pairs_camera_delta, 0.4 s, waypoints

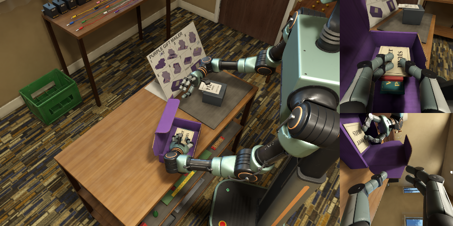R 69 -104 1395, -59 67 -46, -10 -62 -78, 40, tips 0 -29 145, 12 28 147, -12 28 147. L 67 126 1358, 24 -33 91, 96 22 -17, 11, tips 0 15 145, 12 -14 147, -12 -13 146. Base. Camera 2010, 0 -64 -77

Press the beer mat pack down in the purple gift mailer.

R: position x=-12 y=+14 z=+27 rotation rx=+15.2 ry=+3.1 rz=-6.9 grip=-25 thumb thumb_x=+0 thumb_y=+12 thumb_z=+0 index index_x=+0 index_y=-13 index_z=+0 middle middle_x=+0 middle_y=-12 middle_z=+0 | L: position x=+3 y=+0 z=-8 rotation rx=-1.3 ry=+0.1 rz=-0.9 grip=+48 thumb thumb_x=+0 thumb_y=+21 thumb_z=+0 index index_x=+0 index_y=-22 index_z=+0 middle middle_x=+0 middle_y=-44 middle_z=+0 | base forward=+0 left=+0 turn_left=+0.0
